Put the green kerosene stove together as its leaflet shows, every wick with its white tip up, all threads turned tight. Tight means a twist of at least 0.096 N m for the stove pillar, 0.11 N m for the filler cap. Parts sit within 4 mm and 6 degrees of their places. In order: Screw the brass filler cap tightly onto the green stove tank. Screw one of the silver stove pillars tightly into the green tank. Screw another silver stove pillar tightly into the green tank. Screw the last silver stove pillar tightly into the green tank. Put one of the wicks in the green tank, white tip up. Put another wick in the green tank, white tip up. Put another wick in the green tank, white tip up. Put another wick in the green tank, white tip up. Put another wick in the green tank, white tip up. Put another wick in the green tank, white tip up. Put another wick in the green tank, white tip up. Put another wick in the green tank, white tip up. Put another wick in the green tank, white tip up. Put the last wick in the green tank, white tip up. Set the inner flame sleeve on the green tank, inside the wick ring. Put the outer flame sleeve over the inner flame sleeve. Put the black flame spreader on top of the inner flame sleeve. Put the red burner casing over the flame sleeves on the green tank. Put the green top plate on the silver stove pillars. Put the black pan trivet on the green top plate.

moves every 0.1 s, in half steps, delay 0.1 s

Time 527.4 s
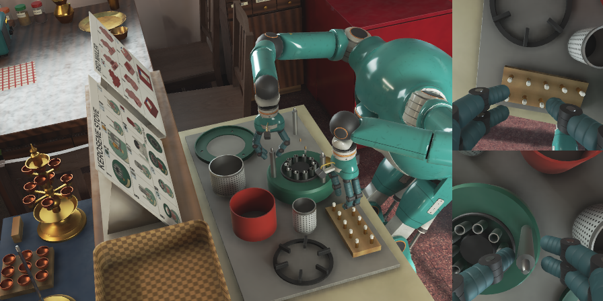C537 R506771600500600500401500488025t500479645i512521647m488521647e511718675 L550763535500600500460500592035t500527645i512474646m488474647e620714511

R500500502500392500500
R500502500500392500500e498508496
R500502500500390500500
R500500500500390500500
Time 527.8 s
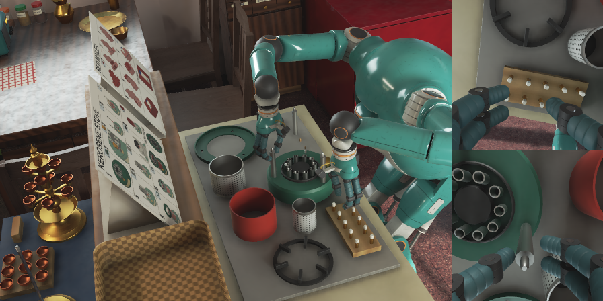C537 R506771601500600500441500419025t500479645i512521647m488521647e511721675 L550763535500600500460500592035t500527645i512474646m488474647e621714511

R498500500500390500500e498504498
R498500502500392500500
R498500502500392500500
R498500500500392500500
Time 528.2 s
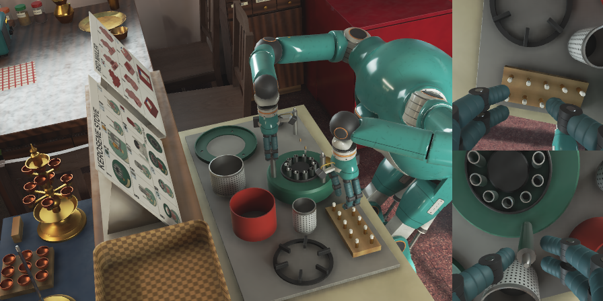C537 R506771601501600500530500405025t500479645i512521647m488521647e510723675 L550763535500600500460500592035t500527645i512474646m488474647e620715511

R500500498500390500500e500504494
R500500498500390502500
R500500500500392502500
R500500500500392500500e500502500
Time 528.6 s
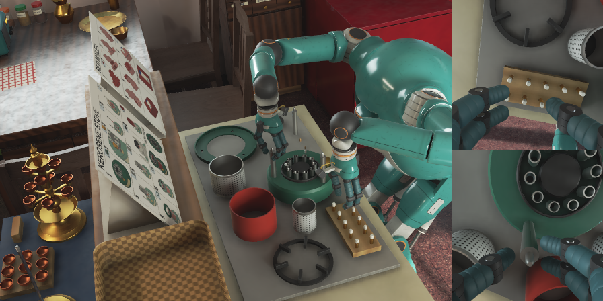C537 R506771601500600500586500449025t500479645i512521647m488521647e510725674 L550763535500600500460500592035t500527645i512474646m488474647e620715511

R500500498500392500500
R500500498500392500500
R500502500502390500500
R500500500500398500500
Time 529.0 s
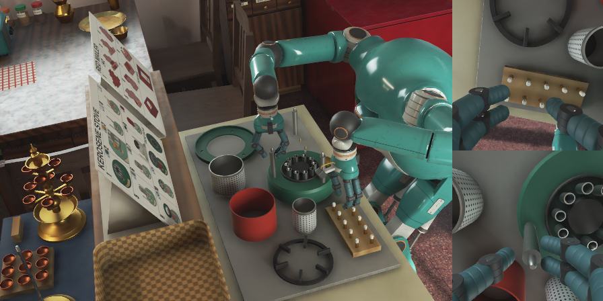C537 R506771600500600500593500537025t500479645i512521647m488521647e510726673 L550763535500600500460500592035t500527645i512474646m488474647e621714511

R500500500500438500500
R500500500500478500500e500496498
hold
hold
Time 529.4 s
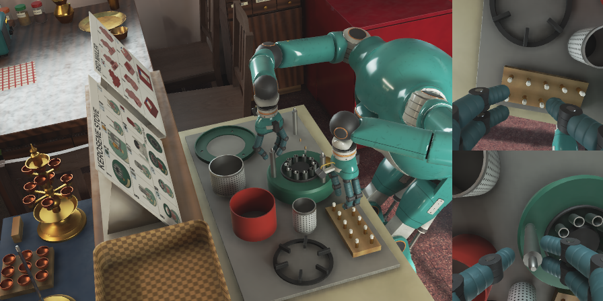C537 R506771600501600500584499554025t500479645i512521647m488521647e510726673 L550763535500600500460500592035t500527645i512474646m488474647e620715511

hold
hold
Rt500505500i500495500m500495500
hold
Rt500505500i500495500m500495500
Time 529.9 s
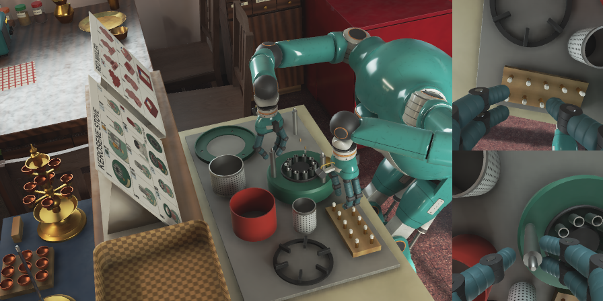C537 R506771600500600500584500554018t500482645i512517647m488518647e510726673 L550763535500600500460500592035t500527645i512474646m488474647e620715511

Rt500505500i500495500m500495500
Rt500505500i500495500m500495500
Rt500505500i500499500m500500499
Rt500505500m500501499
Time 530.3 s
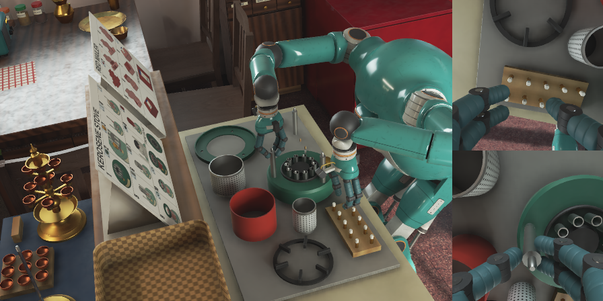C537 R506771600501600500584499554011t500487646i512515647m488515647e510726673 L550763535500600500460500592035t500527645i512474646m488474647e620715511

Rt500505498i500494498m500494498
Rt500510494i500488495m500488496
R500500500t500515491i500483493m500483494
R500500500500524500500t500515492i500485494m500485495
R498498500500566500500i500487495m500487495
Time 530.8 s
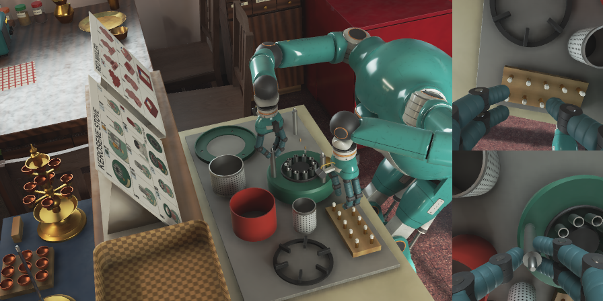C537 R506771600501600500585499552007t500489645i512513646m488513646e510726673 L550763535500600500460500592035t500527645i512474646m488474647e620715511

R498498502500594500500e500494502
R500498502500602502500
R500498500500604502500e502488504
R502498500500604500500 Le500498500
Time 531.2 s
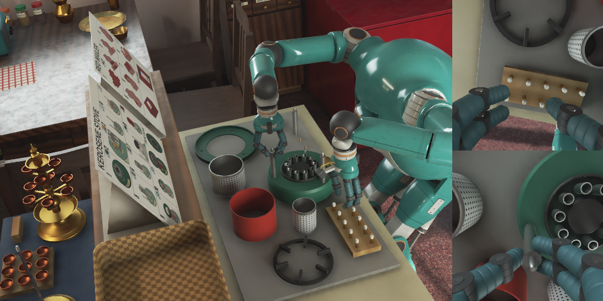C537 R506771601500600500597500476007t500489645i512513646m488513646e510725674 L550763535500600500460500592035t500527645i512474646m488474647e621714511

R502498500500604500500e500494500
R502498500500604500500
R502498498500604502500e502488502
R502498498498606500500
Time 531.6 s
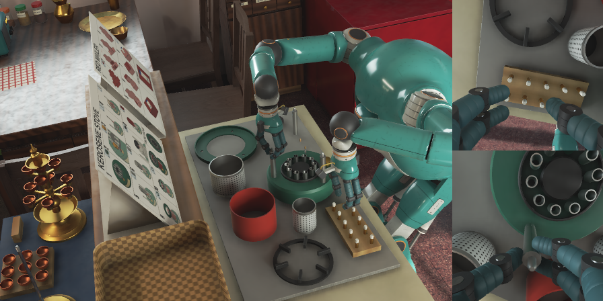C537 R506771601500600501559500419007t500489645i512512646m488512646e510723675 L550763535500600500460500592035t500527645i512474646m488474647e620715511

R502498498498606500500
R502498496500604500500e502490496
R500498496500604500500
R500498496500604500500
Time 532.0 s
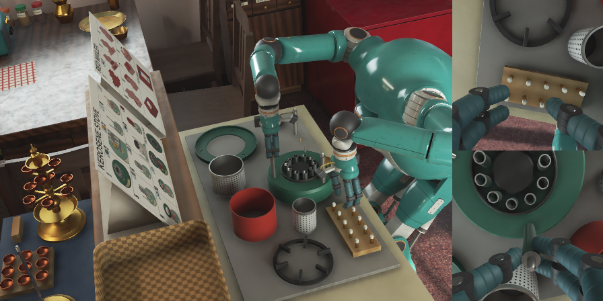C537 R507771601500600500484501401007t500488645i512512646m488512646e510722675 L550763535500600500460500592035t500527645i512474646m488474647e620714511

R500498496500588500500e500490498
R500498496500560500500
R498498496498540502500
R498498496498532500500
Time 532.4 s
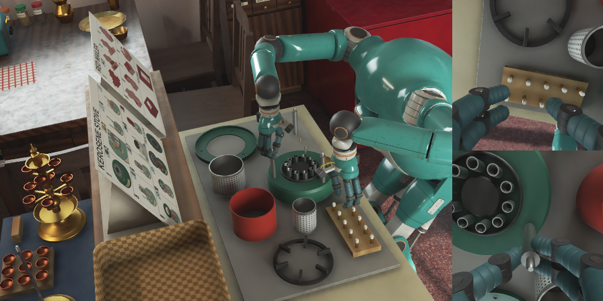C537 R507771601501600501433501426007t500488645i512511646m488512646e511721675 L550763535500600500460500592035t500527645i512474646m488474647e621714511

R498498496500532500500i500489495m500490496
R498498496500532500500
R498498496500532500500
R498498496498532500500e502492500
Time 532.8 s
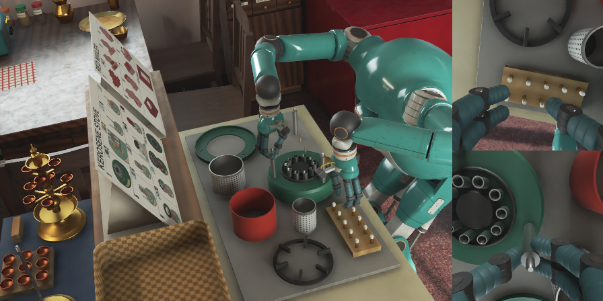C537 R507771601501600501417501444007t500488645i512511646m488512646e511721675 L550763535500600500460500592035t500527645i512474646m488474647e621714511

R498498496498532502500
R498498496500530502500
R498498496500530500500
R498498496500532500500
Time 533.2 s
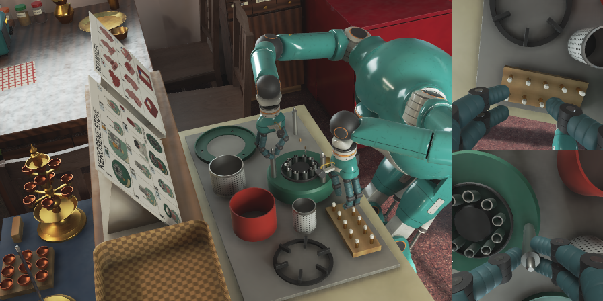C537 R507771601500600501406500465007t500488645i512511646m488512646e511719675 L550763535500600500460500592035t500527645i512474646m488474647e620714511

R498498496498528500500t500517492i500490496m500489496
R498498496498520500500
R498498498500512500500
R498498498500510500500
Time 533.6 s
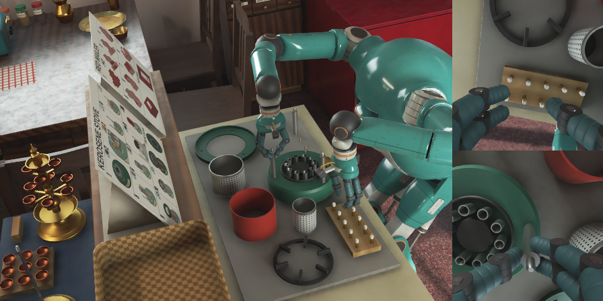C537 R507771601500600500401500483007t500488645i512510646m488512646e511719675 L550763535500600500460500592035t500527645i512474646m488474647e621714511

R498498496500510500500
R496498496498512500500
R498498498498512500500
R498498498500510500500
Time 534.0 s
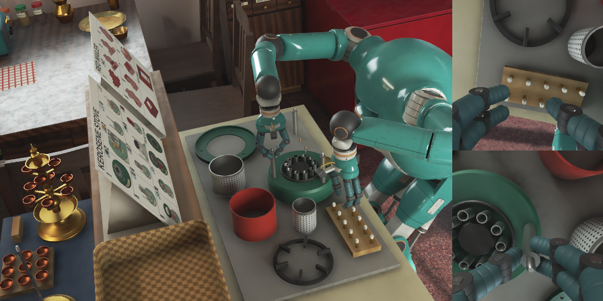C537 R507771601501600500400501491006t500488645i512510646m488513646e511719675 L550763535500600500460500592035t500527645i512474646m488474647e621714511

R496498498500510500500
R498498498500510502500
R498498498500510502500i500492497m500488495
R496498498500512500500e504488500
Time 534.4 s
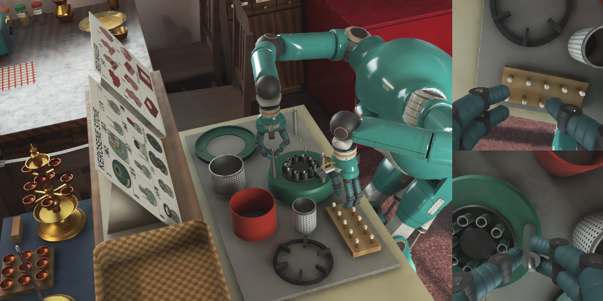C537 R507771600500600501400500500006t500488645i512510646m488513647e511719674 L550763535500600500460500592035t500527645i512474646m488474647e621714511

R496498498498512500500
R496498498498510500500
R496498498500510500500
R498498498500510500500
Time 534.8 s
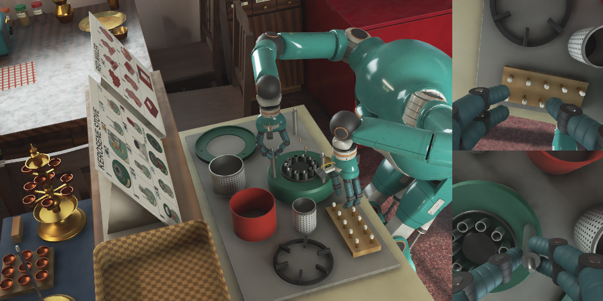C537 R507771600500600500400500508006t500488645i512509646m488513647e512718674 L550763535500600500460500592035t500527645i512474646m488474647e620715511

R498498500500510500500
R496498500500512500500
R496498500500516500500i500494497m500486494
R496498498500524500500
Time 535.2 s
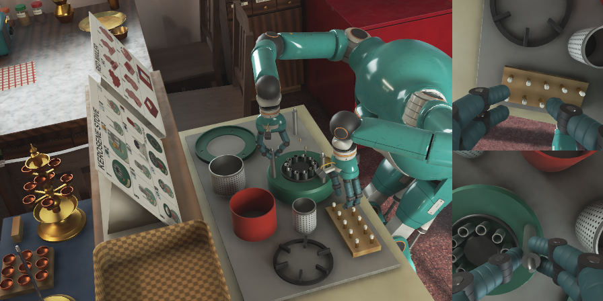C537 R507771600501600500402500517006t500488645i512509646m488514647e512717674 L550763535500600500460500592035t500527645i512474646m488474647e620715511

R496498498500526500500
R498498500500518502500
R498498500500512502500
R496498500500512500500
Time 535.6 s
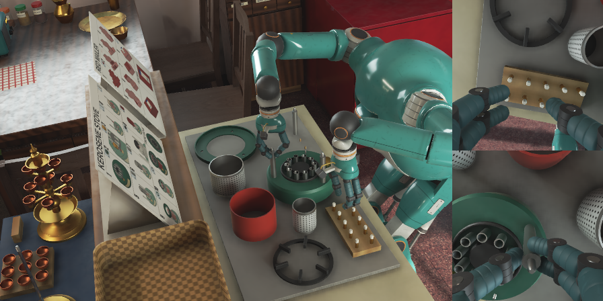C537 R507771600500600500405500530006t500488645i512508645m488515647e512717674 L550763535500600500460500592035t500527645i512474646m488474647e620715511

R498498500498512500500i500496498m500484493
R498498502498512500500
R498498502500516500500
R498498500500524500500
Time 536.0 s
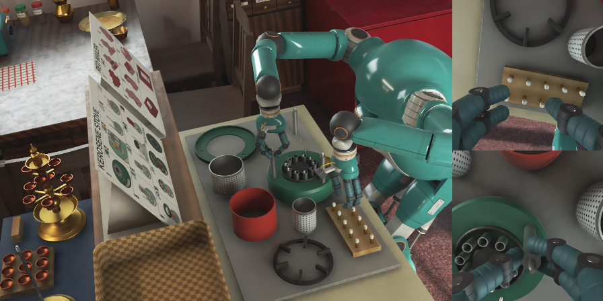C537 R507771600500600500408500539005t500489645i512507645m488515647e512717674 L550763535500600500460500592035t500527645i512474646m488474647e620715511

R496498500500526500500
R496498500500518500500i500498499m500483493
R500500500500500500500
hold
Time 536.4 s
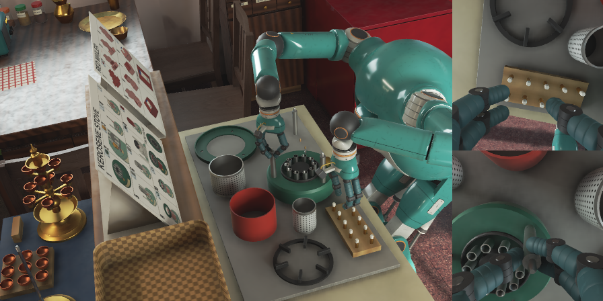C537 R507771600500600500414500550005t500489645i512507645m488515647e512717674 L550763535500600500460500592035t500527645i512474646m488474647e620715511

hold
hold
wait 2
Rt500507497i500499500m500492497 L500494500
R500498500t500499500i500501500m500500501 L500486500
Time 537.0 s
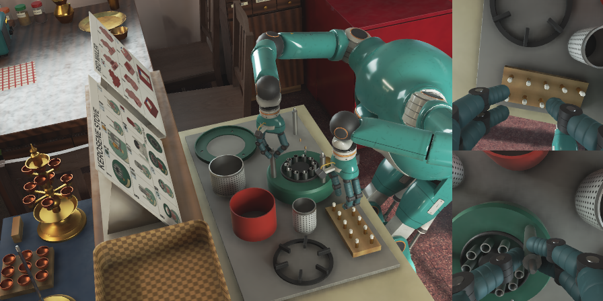C537 R507771600500600500413500549006t500489645i512507645m488516647e512717674 L550762535500600500460500592035t500527645i512474646m488474647e620715511

R500496502t500498500i500502500m500501500 L500482500
Rt500497500i500503500m500502500 L500484500
R500496500t500497500i500504500m500504500
R500494500t500493500i500510500m500507499
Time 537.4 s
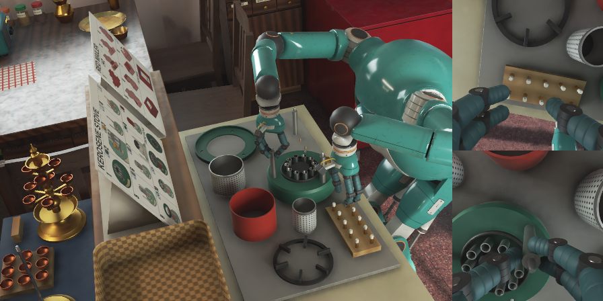C537 R507770600500600500413500550012t500485645i512510645m488518647e512717674 L550759535500600500460500592035t500527645i512474646m488474647e620715511

R502480500i500512501m500504499
R500464500m500501499
R500456500i500504501m500499500
R502456500
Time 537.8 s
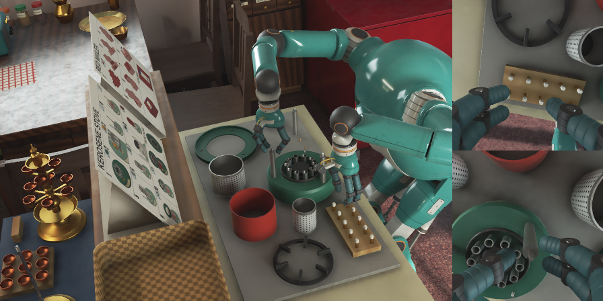C537 R507764600500600500413500550025t500479645i512521646m488522646e513714674 L550759535500600500460500592035t500527645i512474646m488474647e620715511

R502472500
R500492500m500499500
hold
hold
Rt500499500
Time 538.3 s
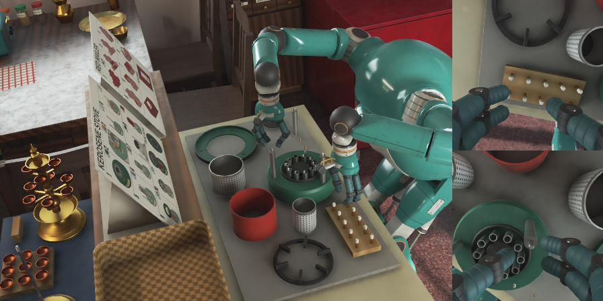C537 R507760600500600500413500550024t500479645i512521646m488520646e514712673 L550759535500600500460500592035t500527645i512474646m488474647e620715511

B499504500
B498510500
B496516500
B495522501
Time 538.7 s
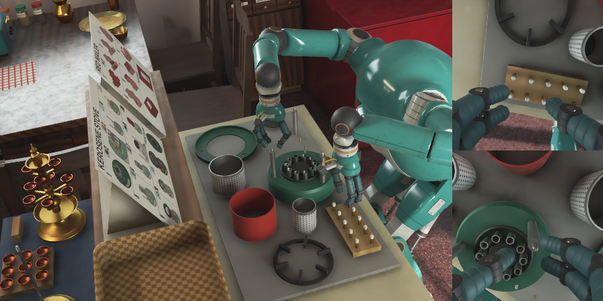C537 R509760595500600500413500550025t500478645i512521646m488520646e516712670 L553759530500600500460500592035t500527645i512474646m488474647e622715507

B494528501
B493531500
L500500498 B492533500
B492533500
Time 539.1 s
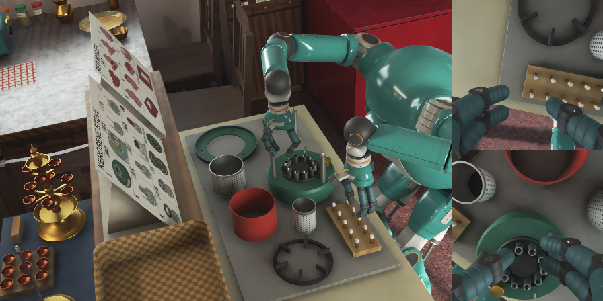C537 R515760584500600500413500549025t500478645i512521646m488520646e522712658 L559759519500600500460500592035t500527645i512474646m488474647e628715495

B493532501
B493530501
B494527500
B495521500
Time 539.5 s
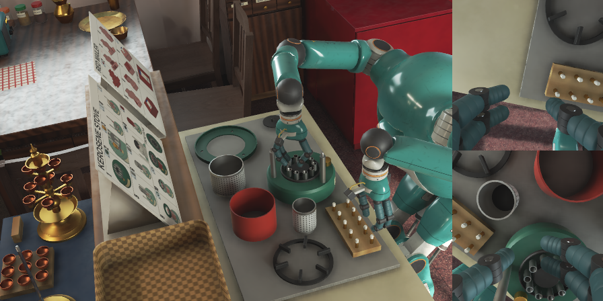C537 R522760572500600500413500549025t500478645i512521646m488520646e528712645 L565759507500600500460500592035t500527645i512474646m488474647e635715483

B497515500
B498508500
hold
hold
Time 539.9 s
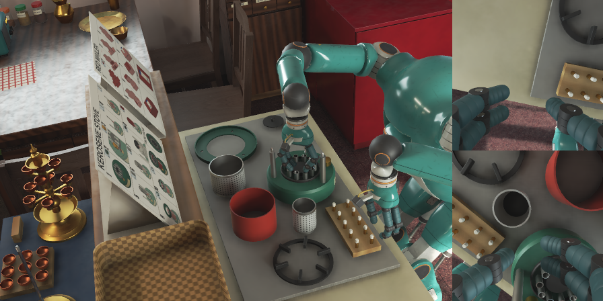C537 R524760568500600500413500549025t500478645i512521646m488520646e531712641 L568759503500600500460500592035t500527645i512474646m488474647e637715479

R500502524500486500500 B500500500
R502506546500468500500
R504512575500450500500
R504514601500434500500
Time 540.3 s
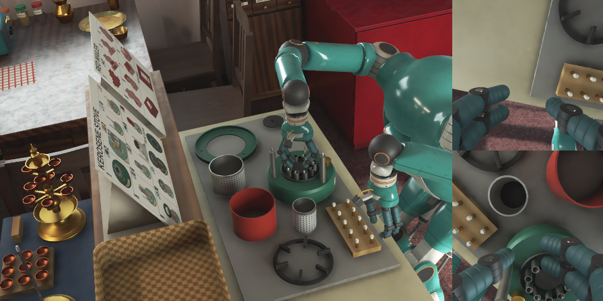C537 R525762577500600500404500528025t500478645i512521646m488520646e527714652 L568759503500600500460500592035t500527645i512474646m488474647e637715479

R504516611500426500500
R505516613500424500500e490514608
R505516613502424498500e499512612
R505514613502424498500
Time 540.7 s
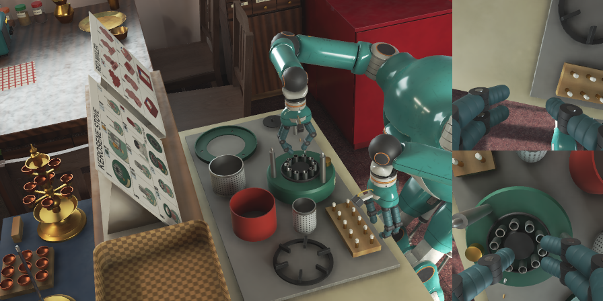C537 R526765606500600499406500465025t500478645i512521646m488520646e524717677 L568759503500600500460500592035t500527645i512474646m488474647e637715479

R505516615502424500500
R505516613502424500500
R506516611502424498500
R506516611502424498500
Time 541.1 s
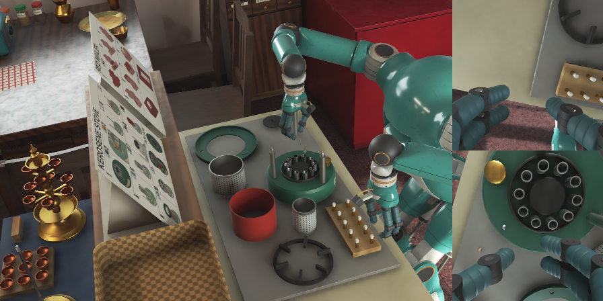C537 R527769627500600500435500424025t500478645i512521646m488520646e530722701 L568759503500600500460500592035t500527645i512474646m488474647e637715479

R505516613502422500500
R505516613502422500500e574494606
R505516613502424500500
R505516613502424500500
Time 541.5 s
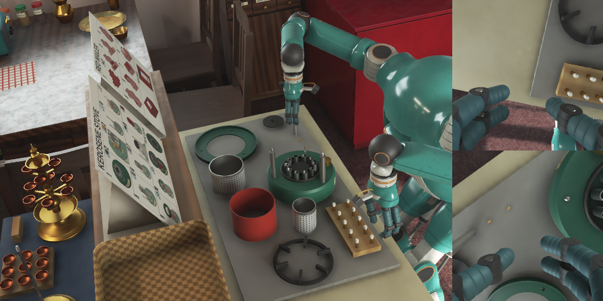C537 R529772652500600500487500401025t500478645i512521646m488520646e546722725 L568759503500600500460500592035t500527645i512474646m488474647e637715479

R505516613502424498500
R506514607502426498500
R504510585500440500500
R504508556500460500500
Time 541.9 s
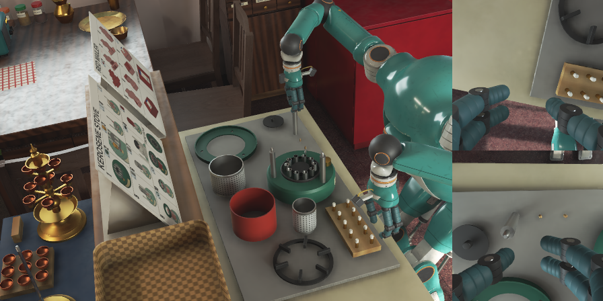C537 R530775675500600499539499408025t500478645i512521646m488520646e568717739 L568759503500600500460500592035t500527645i512474646m488474647e637715479

R502504528502480500500
R499500510502492500500
hold
hold
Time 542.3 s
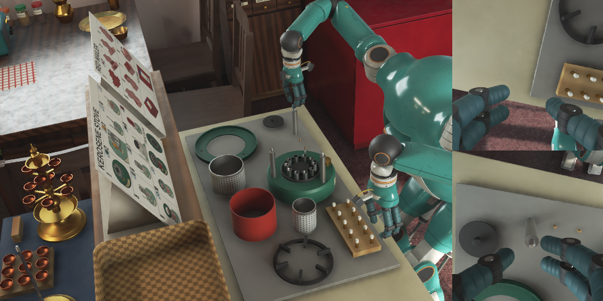C537 R530776679500600500547500412025t500478645i512521646m488520646e572716740 L568759503500600500460500591035t500527645i512474646m488474647e637715479

R500510496
R500520494
R500530496
R500538498
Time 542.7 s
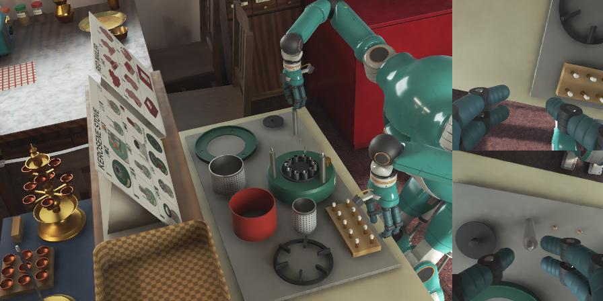C537 R530780678500600500547500412025t500478645i512521646m488520646e571716740 L568759503500600500460500592035t500527645i512474646m488474647e637715479

R500538500
R500534500
R500520500
R500506500
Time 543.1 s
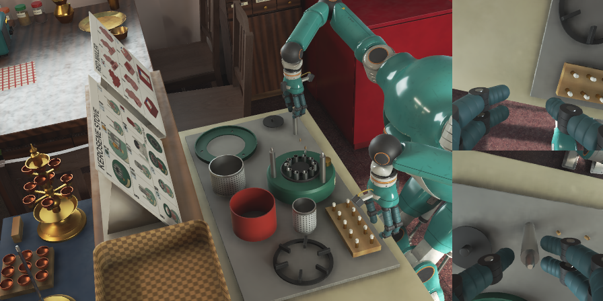C537 R530787678500600500547500412025t500478645i512521646m488520646e570717740 L568759503500600500460500592035t500527645i512474646m488474647e637715479

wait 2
Rt500504500i500495500m500496500
hold
Rt500504500i500495500m500495500
Rt500504500i500495500m500495500
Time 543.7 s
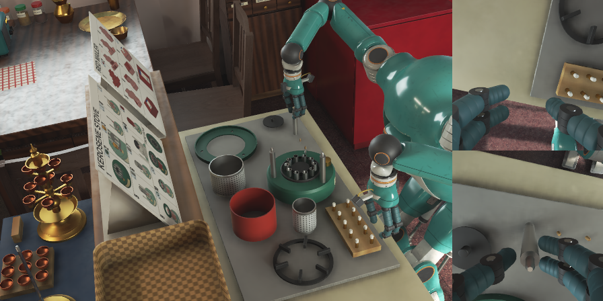C537 R530787678500600500547500412019t500481645i512517647m488517646e570717740 L568759503500600500460500592035t500527645i512474646m488474647e637715479

Rt500504500i500495500m500495500
Rt500504500i500495500m500495500
Rt500499500i500499500m500495500
Ri500500499m500495500
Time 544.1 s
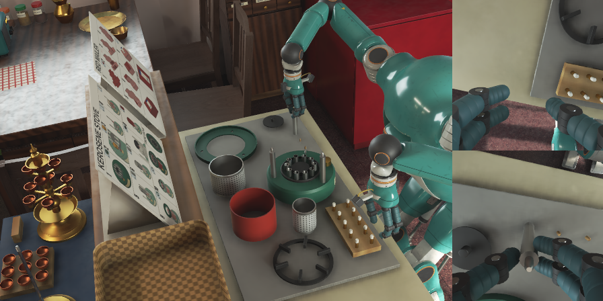C537 R530786678500600500547500412011t500485645i512513647m488512647e570717740 L568759503500600500460500592035t500527645i512474646m488474647e637715479

Rm500495500
Rt500504499i500497499m500500499
Rt500508497i500494498m500498498
Rt500506498i500496499m500500499
